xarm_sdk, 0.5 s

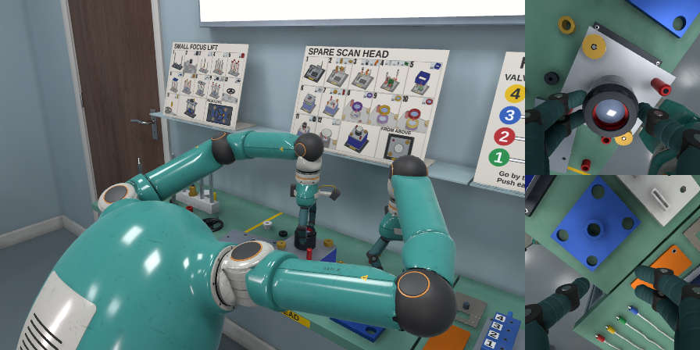R 369 -418 154, 0 0 -100, 71 -71 1, 48, tips 0 -33 145, 12 32 147, -12 32 146. L 388 -165 156, 0 0 -100, -90 -43 0, 50, tips 0 33 145, 12 -34 147, -12 -34 146. Base. Camera -391 -673 651, 72 61 -34, 65 -76 0
right.set_servo_cartesian([369.0, -417.8, 154.1, 179.6, 0.0, 45.1])
right.set_gripper_position(321)
right.move_thumb(0.0, -33.0, 145.1)
right.move_index(11.5, 31.7, 146.5)
right.move_middle(-11.5, 31.8, 146.5)
left.set_servo_cartesian([388.4, -164.5, 155.8, -179.8, 0.1, -64.4])
left.set_gripper_position(336)
left.move_thumb(0.0, 33.0, 145.0)
left.move_index(11.5, -34.2, 146.5)
left.move_middle(-11.5, -33.6, 146.4)
base.move(0.0, 0.0, 0.0)

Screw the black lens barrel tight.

right.set_servo_cartesian([369.1, -418.4, 154.0, 179.6, -0.1, 45.1])
right.set_gripper_position(322)
right.move_thumb(0.0, -33.2, 145.2)
right.move_middle(-11.5, 31.5, 146.5)
left.set_servo_cartesian([388.2, -165.6, 156.3, -179.9, 0.0, -129.1])
left.set_gripper_position(237)
left.move_thumb(0.0, 18.8, 141.4)
left.move_index(11.5, -20.4, 143.8)
left.move_middle(-11.5, -21.5, 143.8)
